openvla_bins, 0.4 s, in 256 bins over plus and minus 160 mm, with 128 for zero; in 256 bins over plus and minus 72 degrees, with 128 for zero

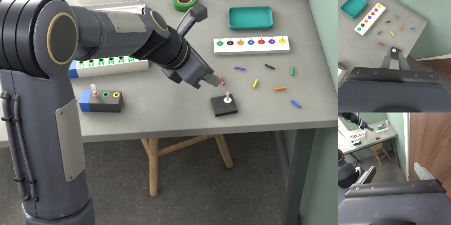R 201 368 538, 17 -41 90, 98 18 -10, 110. L 86 -75 1057, 59 28 76, 48 64 -60, 22. Camera 1626, -9 -65 -76

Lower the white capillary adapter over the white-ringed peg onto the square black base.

done
